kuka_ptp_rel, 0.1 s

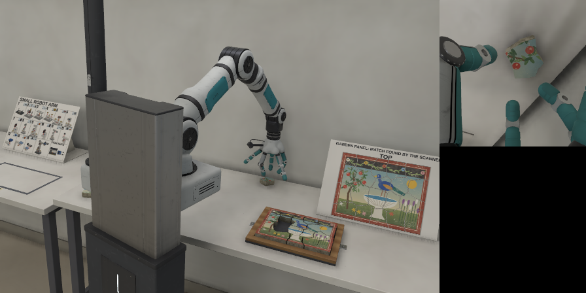R joints 0 53 79 -1 49 12, 692 3 72, -1 -1 -100, 98 -19 -1, 63, tips 0 -40 146, 113 -37 129, 23 32 147, -23 32 147, -110 -36 132. Torso joints 715. Base. Camera -769 -754 746, 77 54 -33, 59 -80 5

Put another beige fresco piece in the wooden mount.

PTP_REL {A1 -0.19, A2 0.29, A3 -0.50, A4 -0.08, A5 0.27, A6 0.55}
GRIP(63.4)
